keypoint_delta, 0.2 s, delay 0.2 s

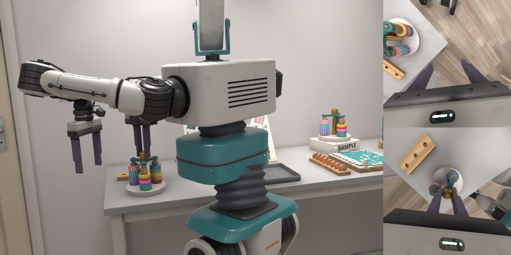R -206 361 1408, 0 100 0, 79 0 -61, 30. L -383 361 1280, 0 100 -1, -41 -1 -91, 92. Base. Camera 509, -1 19 98, 100 5 0

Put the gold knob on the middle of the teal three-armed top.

R500499499521500503477500498 L500500500 B500500500
